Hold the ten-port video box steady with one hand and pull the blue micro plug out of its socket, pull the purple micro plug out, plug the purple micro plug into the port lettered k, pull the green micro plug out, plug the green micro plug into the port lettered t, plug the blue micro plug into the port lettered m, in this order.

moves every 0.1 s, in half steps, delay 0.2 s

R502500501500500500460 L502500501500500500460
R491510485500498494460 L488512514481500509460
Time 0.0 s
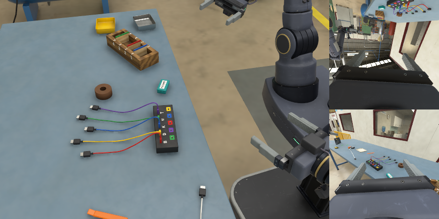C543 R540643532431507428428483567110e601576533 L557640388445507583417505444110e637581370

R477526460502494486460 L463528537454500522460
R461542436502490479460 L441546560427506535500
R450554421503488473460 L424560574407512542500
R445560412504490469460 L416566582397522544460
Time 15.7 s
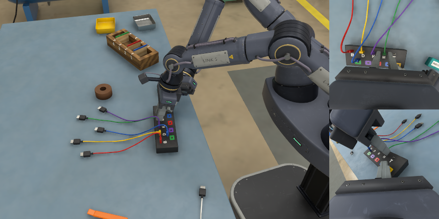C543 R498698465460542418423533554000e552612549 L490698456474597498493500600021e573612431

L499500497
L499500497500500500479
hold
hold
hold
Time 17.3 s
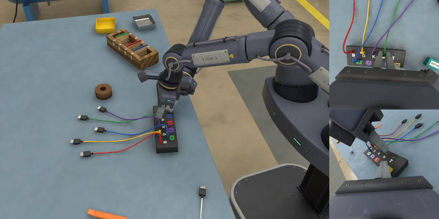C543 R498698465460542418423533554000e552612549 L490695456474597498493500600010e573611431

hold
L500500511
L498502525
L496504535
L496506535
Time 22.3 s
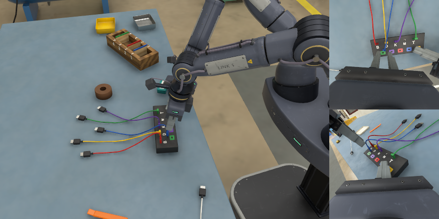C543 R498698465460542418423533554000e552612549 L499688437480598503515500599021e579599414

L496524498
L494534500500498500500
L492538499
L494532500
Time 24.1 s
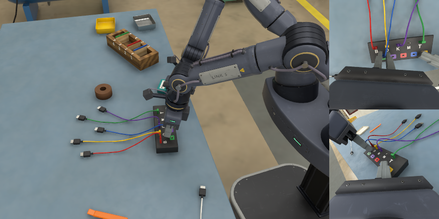C543 R498698465460541418423533554000e552612549 L497697437481598502513500599010e575604415

L492482551500482506500
L489478563500478506500
L479484565501480507500
L471496555500486504500
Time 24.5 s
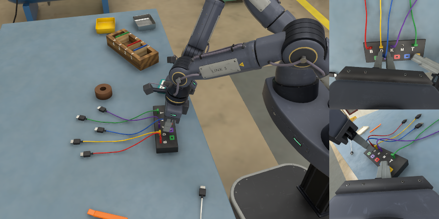C543 R498698465460541418423533554000e552612549 L496694445477597500503500600010e576604424

L474510537501492503500
L479520519
L490518504
L496512498
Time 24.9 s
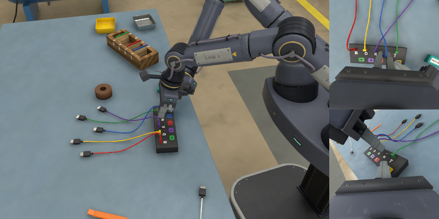C543 R498698465460541418423533554000e552612549 L491694455475597498493500600010e574609430

hold
L501504498
hold
hold
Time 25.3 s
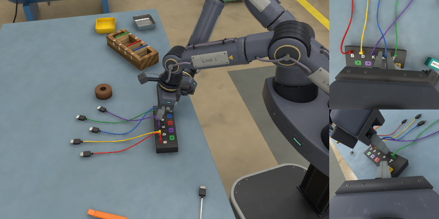C543 R498698465460541418423533554000e552612549 L490697456474597499493500600010e573611431

hold
L499502497
L499508497
L499516497
L501524498
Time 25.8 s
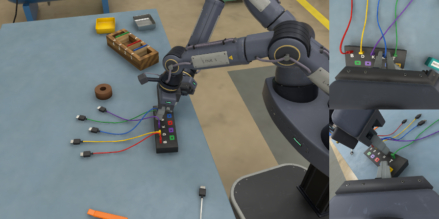C543 R498698465460541418423533554000e552612549 L490697456474597499493500600010e573612431

L501522498
hold
hold
hold
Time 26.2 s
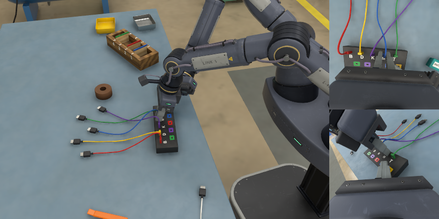C543 R498698465460541418423533554000e552612549 L490699456474596499493500600010e572612431

L501520498
L501526498
L501530498
L499528497
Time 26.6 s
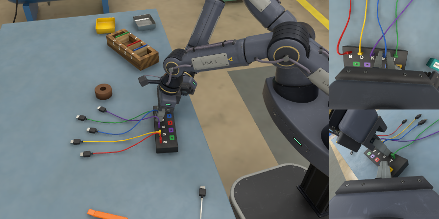C543 R498698465460541418423533554000e552612549 L490699456473596499493500600010e572612431

L501512498
L501498498
L501496498
L501496498500500500511
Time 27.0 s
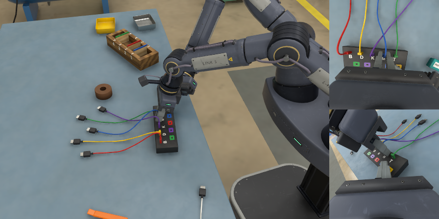C543 R498698465460541418423533554000e552612549 L490699456474597498493500600010e572612431

hold
L501498498
hold
hold
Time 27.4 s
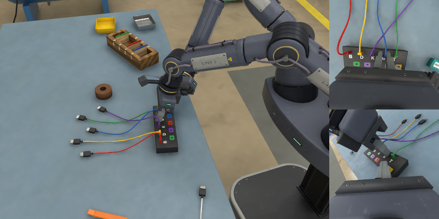C543 R498698465460541418423533554000e552612549 L490699456474597498493500600021e572612431

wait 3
R502514501 L505478498
R504494502508502492540 L512452498500500500524
R505464504506502496540 L518428499
R511432511503500499540 L523416497
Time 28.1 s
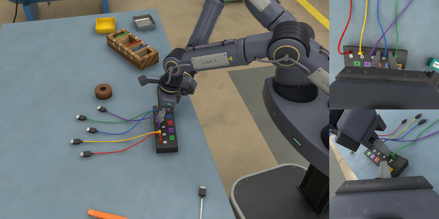C543 R498698465461543419423534555000e553610548 L490696456474597498493500600021e574609431

R523422533503500499540 L523408486
R533432557501500498540 L516414476
R533446566500500500535 L509428473
R531464556 L504448476
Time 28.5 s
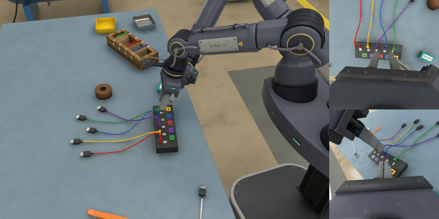C543 R500687468461545420424533556010e562599546 L494680455474597498493500600036e580601428

R517482531 L502474486
L502492494
R502500501
hold
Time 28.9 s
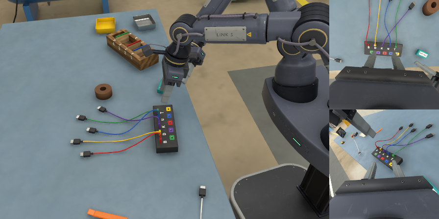C543 R506678480461546420424533556045e574590545 L495668450474597498493500600045e583597425

hold
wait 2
L504498500
hold
hold
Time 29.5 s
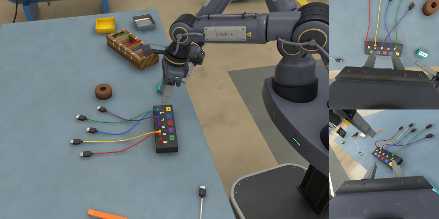C543 R506678480461545420424533556045e574590545 L495668450474597498493500600045e583597425

hold
hold
hold
hold
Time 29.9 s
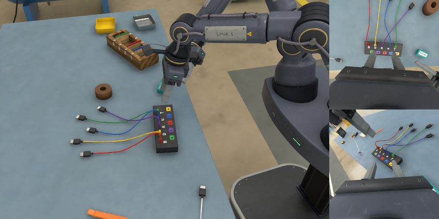C543 R506678480461545420424533556045e574590545 L495668450474597498493500600045e583597425

hold
hold
hold
hold
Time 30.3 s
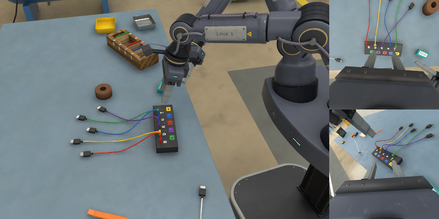C543 R506678480461545420424533556045e574590545 L495668450474597498493500600045e583597425

done
